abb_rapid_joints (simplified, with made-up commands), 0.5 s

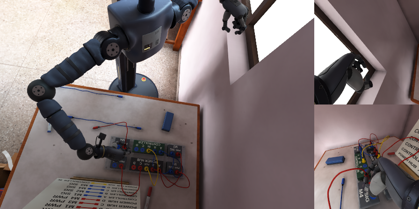R joints 24 85 -50 89 149 -46 -36, 446 -397 105, -16 65 -74, 97 24 0, 3, tips 18 34 106, 18 59 108, 6 45 62, -10 43 56, -22 42 51. L joints 13 124 44 136 93 -66 72, 386 212 537, 50 0 -87, -87 0 -50, 12, tips 17 -28 106, 17 -66 108, 6 -43 74, -10 -40 66, -21 -39 60. Torso joints 720. Base. Camera 552 -450 1044, -19 34 -92, 62 77 16
T_ROB_R: MoveAbsJ [24.4,85.0,-50.1,88.5,148.9,-46.2,-35.9], v10, fine, tool0;
T_ROB_R: g_MoveTo 3.0;
T_ROB_R: Set_thumb [17.7,34.0,105.9];
T_ROB_R: Set_index [18.2,58.6,108.0];
T_ROB_R: Set_middle [6.3,45.5,62.1];
T_ROB_R: Set_ring [-10.1,43.4,55.6];
T_ROB_R: Set_little [-21.8,41.7,50.8];
T_ROB_L: MoveAbsJ [12.6,124.1,44.0,136.3,92.9,-65.9,72.0], v10, fine, tool0;
T_ROB_L: g_MoveTo 12.0;
T_ROB_L: Set_thumb [17.1,-27.8,106.0];
T_ROB_L: Set_index [17.3,-66.3,108.1];
T_ROB_L: Set_middle [6.1,-43.4,74.5];
T_ROB_L: Set_ring [-10.0,-40.3,66.2];
T_ROB_L: Set_little [-21.5,-39.2,59.6];
Set_torso [720.0];
Set_base [0.0,0.0,0.0];

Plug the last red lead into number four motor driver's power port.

T_ROB_R: MoveAbsJ [21.6,81.6,-50.6,83.8,153.1,-45.6,-40.7], v80, fine, tool0;
T_ROB_R: g_MoveTo 0.3;
T_ROB_R: Set_thumb [17.8,41.1,102.9];
T_ROB_R: Set_index [20.2,50.5,103.0];
T_ROB_R: Set_middle [6.3,45.5,62.0];
T_ROB_R: Set_ring [-10.2,43.7,55.4];
T_ROB_R: Set_little [-21.3,41.5,51.4];
T_ROB_L: MoveAbsJ [12.6,124.1,44.0,136.4,92.9,-65.9,72.1], v10, fine, tool0;
T_ROB_L: g_MoveTo 12.2;
T_ROB_L: Set_thumb [17.1,-27.7,106.1];
T_ROB_L: Set_index [17.0,-66.3,108.1];
T_ROB_L: Set_middle [6.0,-43.1,74.4];
T_ROB_L: Set_ring [-10.1,-40.2,66.6];
T_ROB_L: Set_little [-21.0,-39.0,60.3];
